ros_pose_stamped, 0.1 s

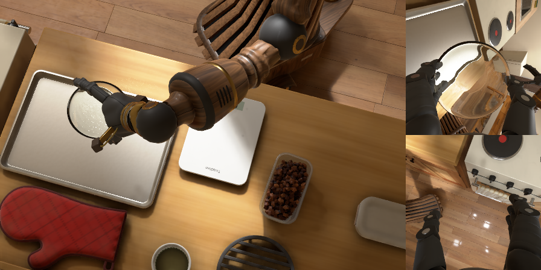R 694 -253 205, 15 41 -90, 94 -35 0, 126, tips 0 -75 145, 23 74 147, 0 74 147, -23 74 147. L 672 347 202, 34 -62 -71, 14 -71 69, 126, tips 0 72 144, 23 -66 147, 0 -74 146, -23 -60 147. Camera 683 844 1424, -14 -26 -96, -87 49 -1
right_pose: {position: {x: 0.6936, y: -0.2529, z: 0.2050}, orientation: {x: -0.800, y: -0.557, z: -0.182, w: 0.129}}
right_gripper: {position: 0.1261}
right_thumb: {thumb_x: 0.0000, thumb_y: -0.0753, thumb_z: 0.1451}
right_index: {index_x: 0.0230, index_y: 0.0736, index_z: 0.1467}
right_middle: {middle_x: 0.0000, middle_y: 0.0736, middle_z: 0.1467}
right_ring: {ring_x: -0.0230, ring_y: 0.0736, ring_z: 0.1467}
left_pose: {position: {x: 0.6720, y: 0.3468, z: 0.2015}, orientation: {x: 0.914, y: 0.132, z: 0.137, w: 0.358}}
left_gripper: {position: 0.1261}
left_thumb: {thumb_x: 0.0000, thumb_y: 0.0719, thumb_z: 0.1444}
left_index: {index_x: 0.0230, index_y: -0.0665, index_z: 0.1468}
left_middle: {middle_x: 0.0000, middle_y: -0.0738, middle_z: 0.1458}
left_ring: {ring_x: -0.0230, ring_y: -0.0600, ring_z: 0.1468}

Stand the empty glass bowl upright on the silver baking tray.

right_pose: {position: {x: 0.6934, y: -0.2530, z: 0.2051}, orientation: {x: -0.800, y: -0.557, z: -0.182, w: 0.129}}
left_pose: {position: {x: 0.6813, y: 0.3480, z: 0.1874}, orientation: {x: 0.935, y: 0.104, z: 0.167, w: 0.294}}
left_gripper: {position: 0.1132}
left_thumb: {thumb_x: 0.0000, thumb_y: 0.0365, thumb_z: 0.1494}
left_index: {index_x: 0.0230, index_y: -0.0477, index_z: 0.1502}
left_middle: {middle_x: 0.0000, middle_y: -0.0573, middle_z: 0.1511}
left_ring: {ring_x: -0.0230, ring_y: -0.0421, ring_z: 0.1482}
